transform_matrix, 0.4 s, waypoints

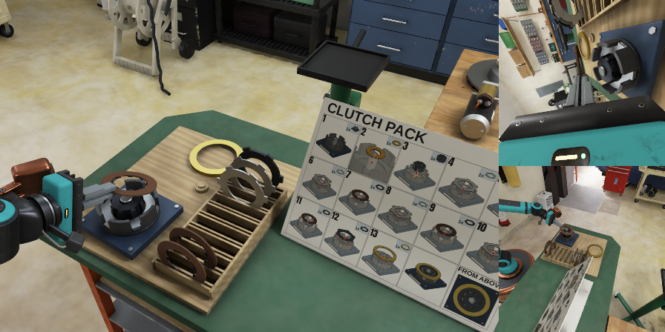R 579 285 1047, 93 -1 -36, -36 -3 -93, 2. Base. Camera 239 -284 1629, 62 44 -65, 57 -82 -1
matrix: -0.001 -0.356 0.934 0.579 -0.999 -0.034 -0.014 0.285 0.037 -0.934 -0.356 1.047; gripper: 0.002
base: 0.000 0.000 0.000

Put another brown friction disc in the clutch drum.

matrix: 0.021 -0.143 0.989 0.573 -1.000 -0.005 0.021 0.300 0.002 -0.990 -0.144 1.004; gripper: 0.000
